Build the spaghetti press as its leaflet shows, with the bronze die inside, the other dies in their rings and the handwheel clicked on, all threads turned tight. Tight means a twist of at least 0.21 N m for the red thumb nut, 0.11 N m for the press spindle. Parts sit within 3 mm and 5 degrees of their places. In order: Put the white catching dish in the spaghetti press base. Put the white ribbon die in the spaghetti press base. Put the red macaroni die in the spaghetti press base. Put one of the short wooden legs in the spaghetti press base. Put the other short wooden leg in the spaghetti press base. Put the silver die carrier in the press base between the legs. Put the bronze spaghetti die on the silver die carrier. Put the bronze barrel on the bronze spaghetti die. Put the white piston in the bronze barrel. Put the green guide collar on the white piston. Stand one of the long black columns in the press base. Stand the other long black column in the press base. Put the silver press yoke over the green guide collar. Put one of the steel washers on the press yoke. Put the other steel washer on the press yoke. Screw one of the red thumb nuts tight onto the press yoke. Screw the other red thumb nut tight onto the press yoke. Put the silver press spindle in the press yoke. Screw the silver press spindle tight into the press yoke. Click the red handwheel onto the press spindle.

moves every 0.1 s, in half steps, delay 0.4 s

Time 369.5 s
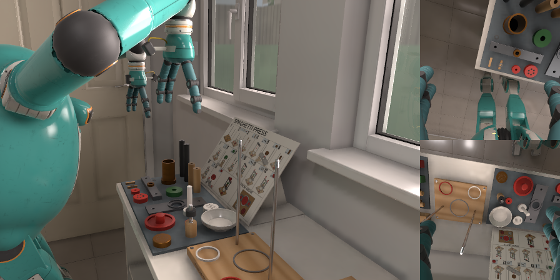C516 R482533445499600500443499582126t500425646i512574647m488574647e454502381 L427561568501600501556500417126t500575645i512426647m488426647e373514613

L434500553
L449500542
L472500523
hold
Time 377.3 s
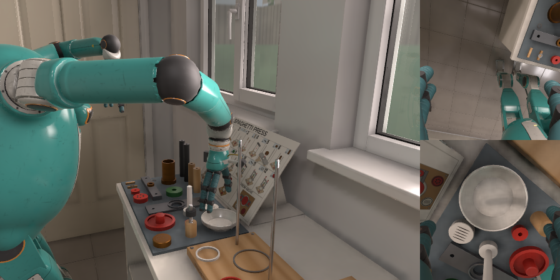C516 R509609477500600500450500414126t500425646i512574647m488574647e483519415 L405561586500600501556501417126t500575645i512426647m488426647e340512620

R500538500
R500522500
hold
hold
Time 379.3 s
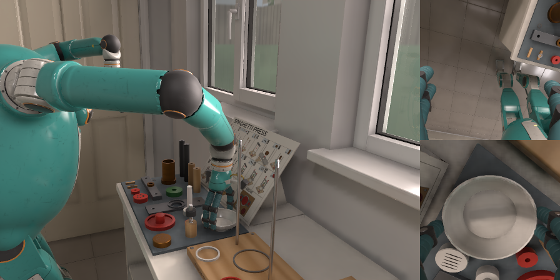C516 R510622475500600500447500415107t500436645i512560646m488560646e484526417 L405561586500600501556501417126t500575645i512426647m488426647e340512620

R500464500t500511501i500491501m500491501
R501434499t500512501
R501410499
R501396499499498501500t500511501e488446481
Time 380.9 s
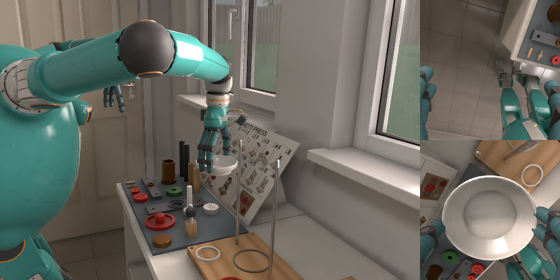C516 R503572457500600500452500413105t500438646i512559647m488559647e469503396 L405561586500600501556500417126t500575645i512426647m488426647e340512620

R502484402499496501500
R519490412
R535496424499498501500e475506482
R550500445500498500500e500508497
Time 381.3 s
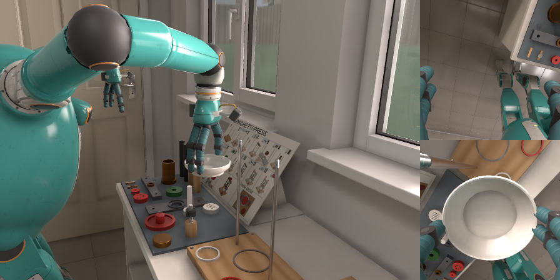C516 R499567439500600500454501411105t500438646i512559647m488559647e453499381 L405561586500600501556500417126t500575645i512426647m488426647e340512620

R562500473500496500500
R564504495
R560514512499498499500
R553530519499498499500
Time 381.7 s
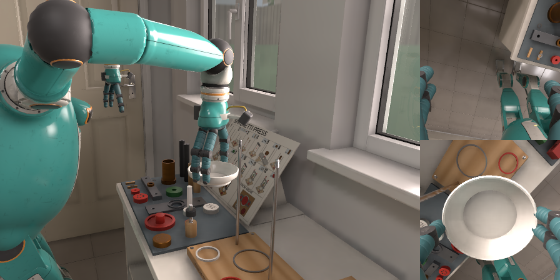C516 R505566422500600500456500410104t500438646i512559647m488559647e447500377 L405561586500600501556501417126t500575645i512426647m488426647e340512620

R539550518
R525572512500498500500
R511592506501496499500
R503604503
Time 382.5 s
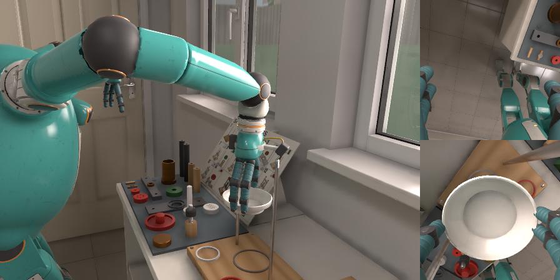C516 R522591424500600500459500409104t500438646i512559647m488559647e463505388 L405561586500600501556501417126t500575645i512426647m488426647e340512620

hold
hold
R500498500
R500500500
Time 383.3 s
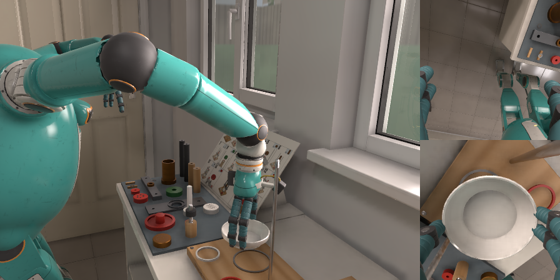C516 R522603424500600500459500409104t500438646i512559647m488559647e467509390 L405561586500600501556501417126t500575645i512426647m488426647e340512620

R517548506
R510532505
R501520501
R500514500
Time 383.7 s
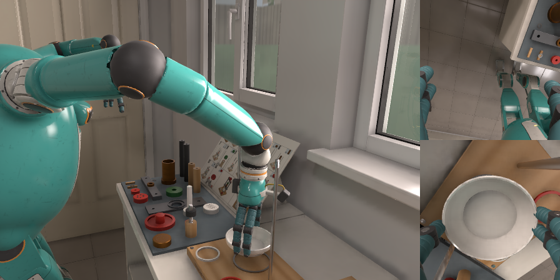C516 R526612425499600500459500409104t500438646i512559647m488559647e472514395 L405561586500600501556501417126t500575645i512426647m488426647e340512620

R500514500
R500514500
R500510500
hold
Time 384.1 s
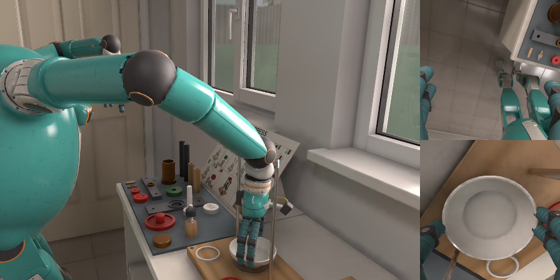C516 R527617426499600500460500409104t500438646i512559647m488559647e474516397 L405561586500600501556501417126t500575645i512426647m488426647e340512620

hold
hold
Rt500506501i500496501m500496501
R500502500t500500501i500500501m500500501
R500500500t500499500i500502500m500502500
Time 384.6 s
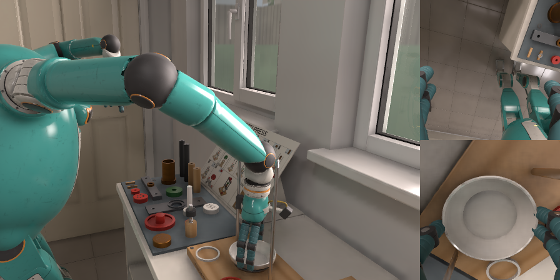C516 R527619426500600500460500409105t500438645i512559647m488559647e474517398 L405561586500600501556501417126t500575645i512426647m488426647e340512620

R500496500t500497500i500502500m500502500
R500478500t500496500i500504500m500504500
R500462500t500493500i500507500m500507500
R500470500t500495500i500506500m500506500
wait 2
R500500500i500501500m500501500
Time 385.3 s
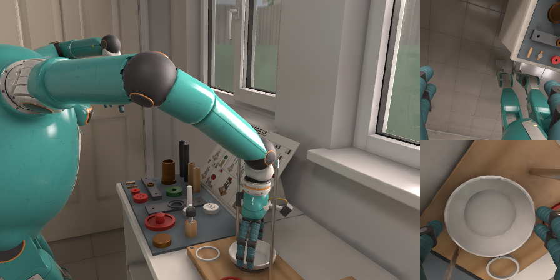C516 R527615426500600500460500409116t500432646i512565647m488565647e473515397 L405561586500600501556501417126t500575645i512426647m488426647e340512620

R500494500t500507500i500497500m500497500
R501476501t500513500i500489500m500489500
R505452506t500512500i500489500
R507424510t500508500i500490500m500490500
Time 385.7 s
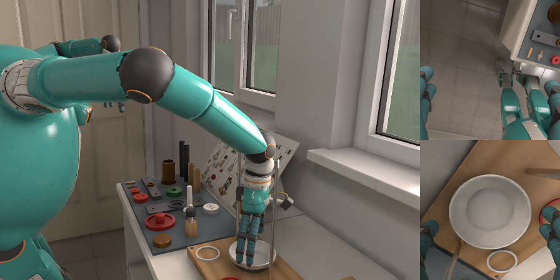C516 R527613426499600500460500409123t500429645i512569647m488569647e473515396 L405561586500600501556501417126t500575645i512426647m488426647e340512620

R507406513t500505500i500490500m500490500
R504398516t500504500i500489500m500489500
R501398518t500505500i500490500m500490500
R495408524t500507500i500489500m500489500
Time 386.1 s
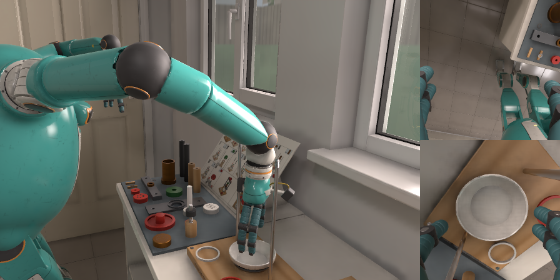C516 R528604427500600500459500409098t500442646i512557647m488558647e471511395 L405561586500600501556501417126t500575645i512426647m488426647e340512620

R490420528497498500500t500508500i500496500m500496500
R483436532t500508500i500496500m500496500
R476450536500500500500t500504500i500500499m500500499
R464466544t500499500i500496500m500496500
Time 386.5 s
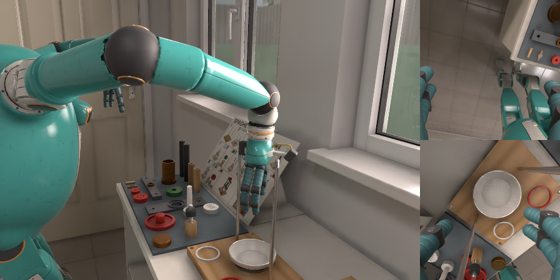C516 R527580432499600501459500409077t500450646i512543647m488543647e468506392 L405561586500600501556501417126t500575645i512426647m488426647e340512620

R454480553t500500499i500498500m500498500
R444496566i500499500m500499500
R439510576500500500500t500506500i500497500m500497500e512494519 Le500500500
R445524576t500503500i500500499m500499500
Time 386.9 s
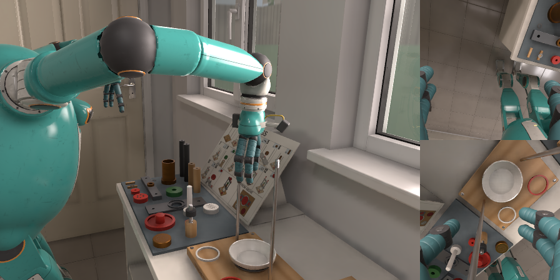C516 R522571440500600500460500408070t500455646i512542647m488542647e467503392 L405561586500600501556501417126t500575645i512426647m488426647e340512620

R456538571t500503500i500498500m500498500
R469556572i500501500m500501500
R479566577
R486572579
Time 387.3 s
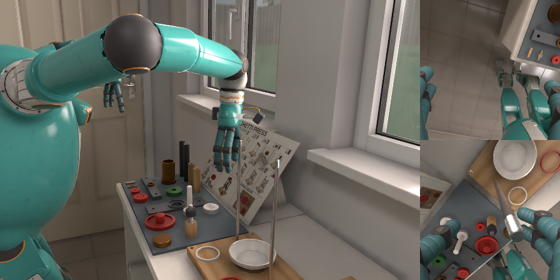C516 R509574457500600500460500409064t500458645i512539646m488539647e469502395 L405561586500600501556501417126t500575645i512426647m488426647e340512620

R488572579
R490574577e538532574
R491574576e534534578
R496572575
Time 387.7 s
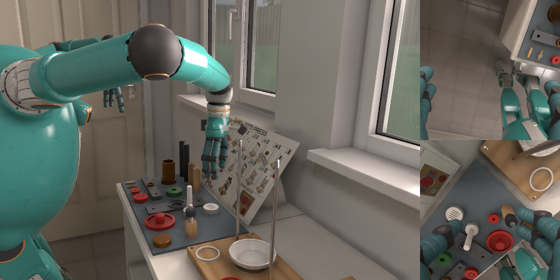C516 R506586472500600500460500409064t500458645i512539647m488540647e478508407 L405561586500600501556501417126t500575645i512426647m488426647e340512620

R497568571
R498554554
R497538538
R499518520
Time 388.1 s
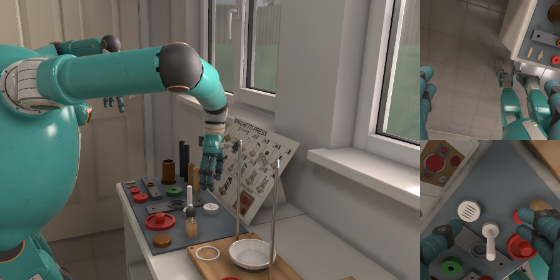C516 R504602488500600499460499409064t500458645i512540647m488540647e485515423 L405561586500600501556501417126t500575645i512426647m488426647e340512620

R500506506
hold
hold
R497518500500502500500
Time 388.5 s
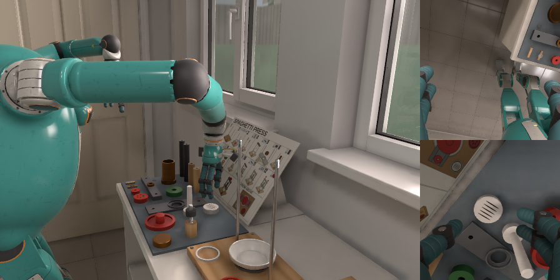C516 R504611497500600499460499408064t500458645i512540647m488540647e487522433 L405561586500600501556501417126t500575645i512426647m488426647e340512620

R496536501
R496548501
R497548503503500500500
R497544500
R500534500
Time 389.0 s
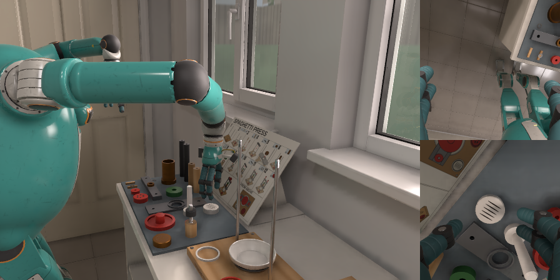C516 R504614497500600500459500409064t500458645i512540647m488540647e487524433 L405561586500600501556501417126t500575645i512426647m488426647e340512620

R500520500
hold
R500500500
hold
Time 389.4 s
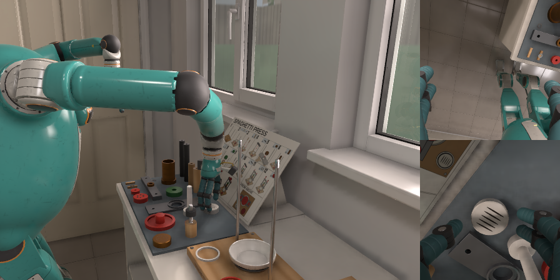C516 R504623497500600500459500409064t500458645i512540647m488540647e487529435 L405561586500600501556501417126t500575645i512426647m488426647e340512620

Rt500504500i500496500m500496500
Rt500505500i500495500m500495500
Rt500505500i500495500m500495500
Rt500505500i500495500m500495500
Rt500505500i500495500m500495500
Rt500505500i500495500m500495500
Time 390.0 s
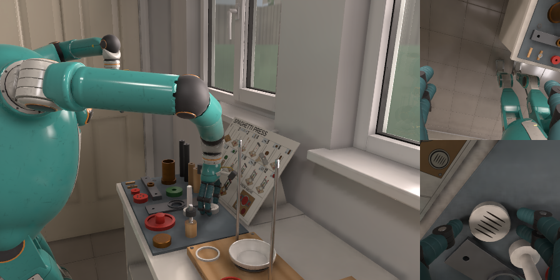C516 R504625497500600501459500409059t500461645i512537647m488537647e487529435 L405561586500600501556501417126t500575645i512426647m488426647e340512620

Rt500505500i500495500m500495500
Rt500505500i500495500m500494500
Rt500505500i500495500m500494500
Rt500502500i500498500m500498500
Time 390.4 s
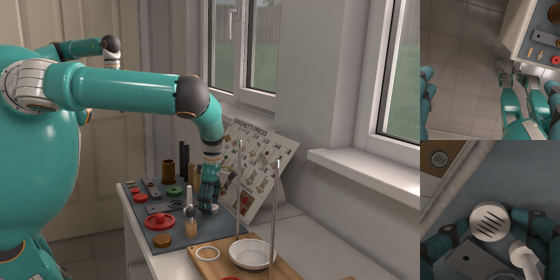C516 R504625497500600501459500409046t500468645i512531647m488531647e487529435 L405561586500600501556501417126t500575645i512426647m488426647e340512620

Rt500507498i500495498m500495498
Rt500512496i500491497m500491497
R500498500t500514496i500490497m500490497
R500480497i500490498m500489498
R498460489
R491442470e496456463
R485434448e489446442
R480428431
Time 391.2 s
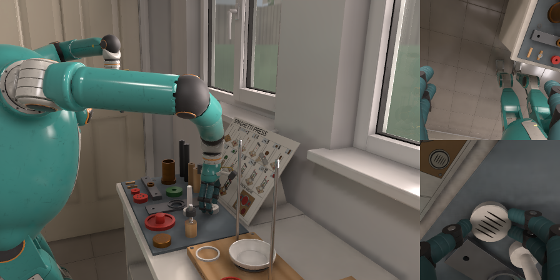C516 R503625497500600500459500409041t500470645i512528646m488528646e487529434 L405561586500600501556501417126t500575645i512426647m488426647e340512620

R477428423
R478432417
R478444414499498501500
R478460411
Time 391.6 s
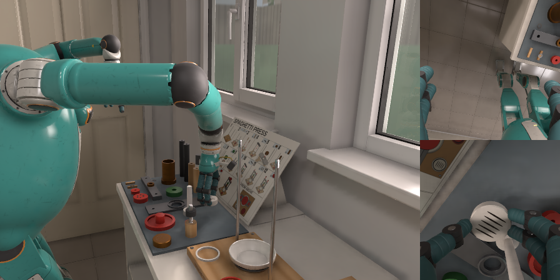C516 R501612489500600501459501409041t500470645i512528646m488528647e485518422 L405561586500600501556500417126t500575645i512426647m488426647e340512620

R479476413
R486496409
R492514409
R505534414
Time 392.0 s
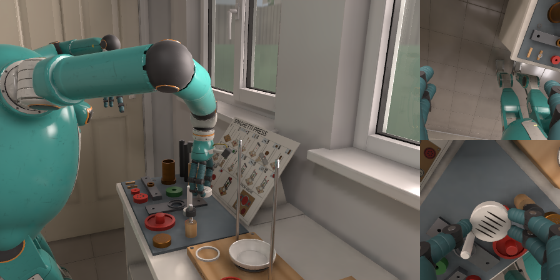C516 R496598471500600501459501409040t500470645i512528646m488528647e476510404 L405561586500600501556500417126t500575645i512426647m488426647e340512620

R517548424
R528560430
R532564435
R529554446
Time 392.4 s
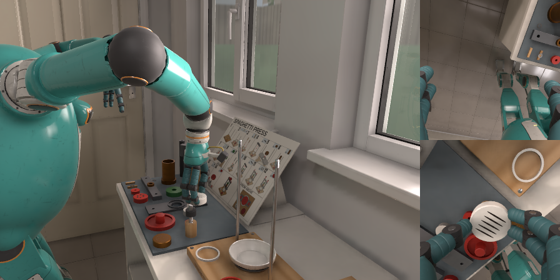C516 R493600449500600500460500409040t500470645i512528646m488528647e466507390 L405561586500600501556500417126t500575645i512426647m488426647e340512620

R520536463
R511518482
R503506494
hold
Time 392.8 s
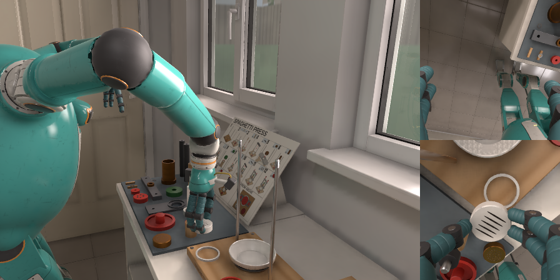C516 R499611436500600500460500408040t500470645i512528646m488528647e465509388 L405561586500600501556500417126t500575645i512426647m488426647e340512620

hold
R500512500500500503500
R500524500
R500524500500500503500
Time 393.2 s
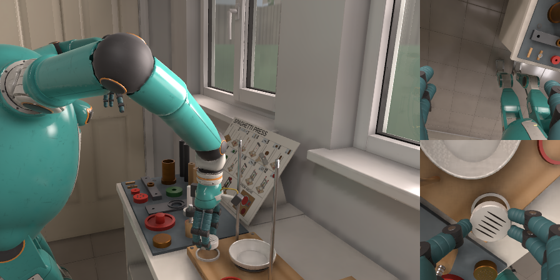C516 R501615433500600500460500408040t500470645i512528646m488528647e465510388 L405561586500600501556501417126t500575645i512426647m488426647e340512620

R499516501
R500512500e507500507
R500512500
R500510500
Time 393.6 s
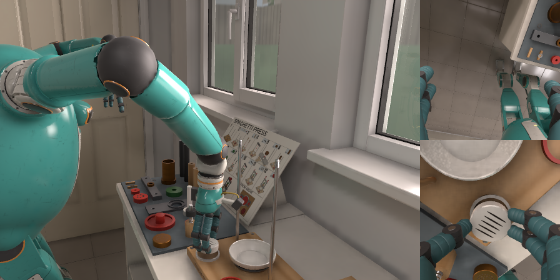C516 R501619433498600500460499408040t500470645i512528646m488528647e467512389 L405561586500600501556501417126t500575645i512426647m488426647e340512620

R499512499
R500506500
hold
hold
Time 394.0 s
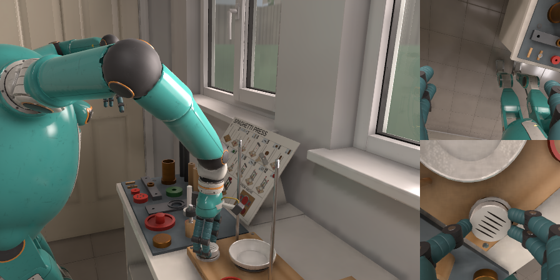C516 R501621433498600500460499408040t500470645i512528646m488528647e468512391 L405561586500600501556501417126t500575645i512426647m488426647e340512620

Rt500507499i500495499m500495499
R500500500t500501500i500500501m500500501
Rt500499500i500502500m500502500
R500496500t500498500i500503500m500503500
R499478501t500497500i500504500m500504500
R498456507t500492500i500508500m500509500
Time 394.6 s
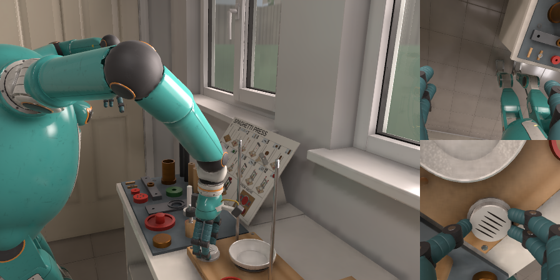C516 R501622433498600499460499408041t500470645i512528646m488528647e468512391 L405561586500600501556501417126t500575645i512426647m488426647e340512620

R486438524t500492500i500508500m500509500
R474428546500498500500
R464430561500494500500
R459438571500492500500i500502500
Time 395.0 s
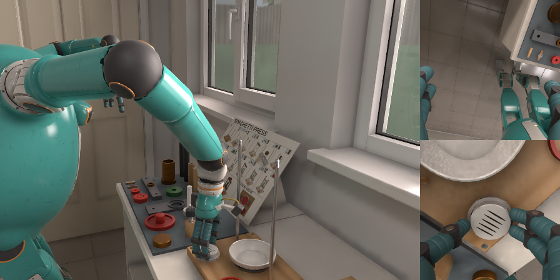C516 R501618433498600500460499408048t500467645i512532647m488532647e466510389 L405561586500600501556501417126t500575645i512426647m488426647e340512620

R453454573500492500500
R448470576500492500500
R443488577500492500500
R440504577500492500500e543510555
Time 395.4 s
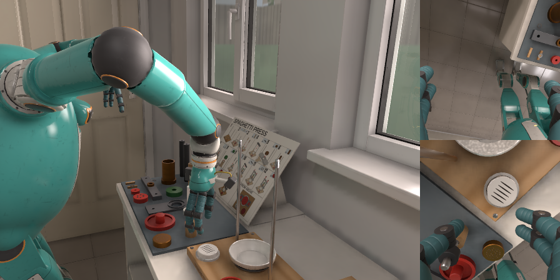C516 R495604444499600500462500407062t500460645i512538647m488539647e465507389 L405561586500600501556501417126t500575645i512426647m488426647e340512620

R436516578500490500500
R432522582500490500500
R429522585500490500500
R433520587501492499500
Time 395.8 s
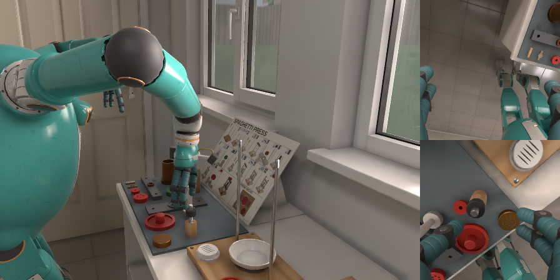C516 R482599463499600500468500405062t500460645i512539647m488539647e472508397 L405561586500600501556501417126t500575645i512426647m488426647e340512620

R436518590501492499500e540530608
R439518590500490500500e532530617
R440518591500490500500e522532621
R443518591500492500500e511534618
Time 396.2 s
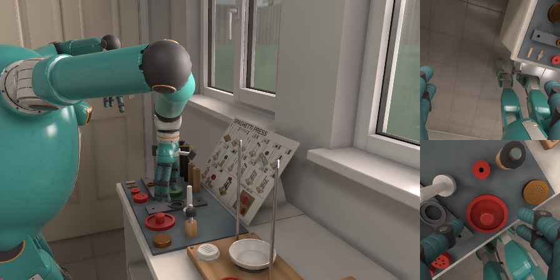C516 R469603479499600499475499403063t500460645i512539647m488539647e483515416 L405561586500600501556501417126t500575645i512426647m488426647e340512620

R444516590501494499500e500532615
R446518583501494499500e492530606
R455516569e490524586
R470508550
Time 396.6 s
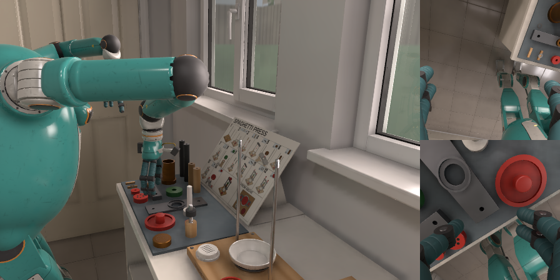C516 R455608502500600499482499402063t500460645i512539647m488539647e488522442 L405561586500600501556501417126t500575645i512426647m488426647e340512620

R485504525
R495500507501500501500
hold
hold
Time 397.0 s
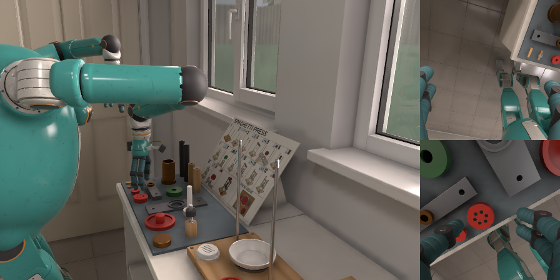C516 R446611516501600500484500401063t500460645i512539647m488539647e486527461 L405561586500600501556501417126t500575645i512426647m488426647e340512620

R497520500
R494538500
R493550501
R497550503
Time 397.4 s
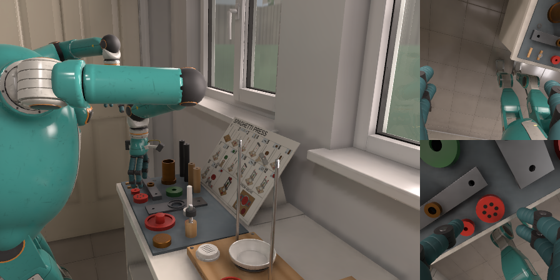C516 R445611518500600500484500401063t500460645i512539647m488539647e486527461 L405561586500600501556501417126t500575645i512426647m488426647e340512620

R499546501
R500536500
R500520500
hold
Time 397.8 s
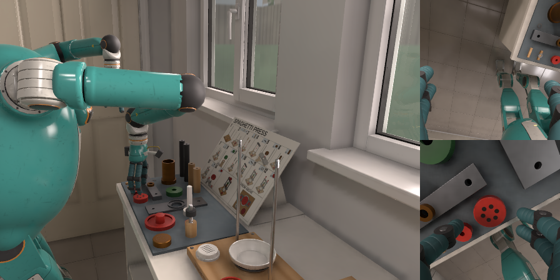C516 R444619518500600500484500401063t500460645i512539647m488539647e485534463 L405561586500600501556501417126t500575645i512426647m488426647e340512620

hold
hold
Rt500505500i500495500m500495499
hold
